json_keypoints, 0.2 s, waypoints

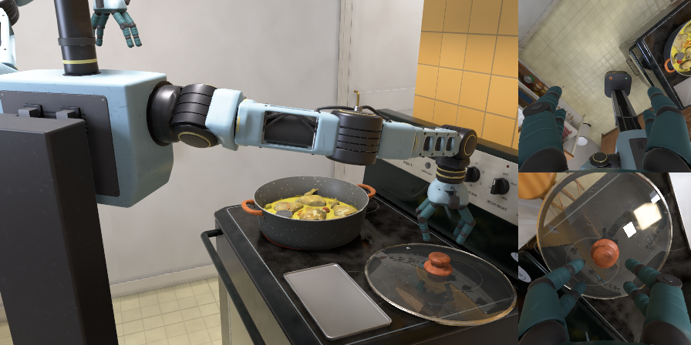R 371 -687 1041, 0 0 -100, -11 99 0, 55, tips 19 -36 131, 19 36 131, -19 36 131, -19 -36 131. L 452 218 1460, 0 0 -100, 0 -100 0, 112, tips 19 66 131, 19 -66 131, -19 -66 131, -19 66 131. Base. Camera -644 -611 1535, 88 32 -34, 34 -94 -2
{"right": {"points": [371.1, -687.4, 1161.1, 375.0, -724.1, 1040.9, 366.8, -649.4, 1041.3], "thumb": [19.0, -35.8, 131.0], "index": [18.6, 35.6, 131.5], "middle": [-18.6, 35.6, 131.2], "ring": [-18.6, -35.7, 131.3]}, "left": {"points": [451.9, 218.2, 1580.2, 451.8, 152.5, 1460.1, 451.8, 284.2, 1460.3], "thumb": [18.6, 66.1, 131.0], "index": [18.6, -66.1, 131.0], "middle": [-18.6, -66.1, 131.0], "ring": [-18.6, 66.1, 131.0]}, "base": [0.0, 0.0, 0.000]}

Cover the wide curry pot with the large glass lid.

{"right": {"points": [368.4, -686.9, 1145.4, 372.3, -723.9, 1025.2, 364.0, -648.8, 1025.6], "thumb": [19.0, -35.9, 131.7], "index": [18.6, 35.9, 131.5], "middle": [-18.6, 36.0, 131.2], "ring": [-18.6, -36.0, 131.3]}, "left": {"points": [451.7, 218.4, 1580.2, 451.8, 152.5, 1460.2, 451.6, 284.2, 1460.2]}, "base": [0.1, 0.0, 0.000]}
